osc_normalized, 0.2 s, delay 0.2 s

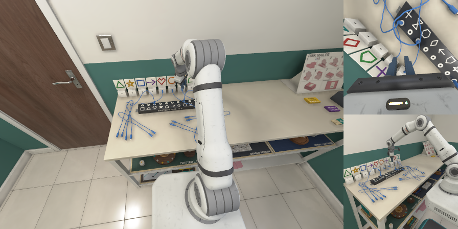R 722 -8 141, 20 -22 -95, -74 60 -30, 19. Base. Camera 1 143 687, 64 -6 -76, -9 -100 0

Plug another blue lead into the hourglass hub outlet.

[-0.168, -0.180, -0.010, -0.159, 0.056, 0.293, 0.65, 0.000, 0.000, 0.000]
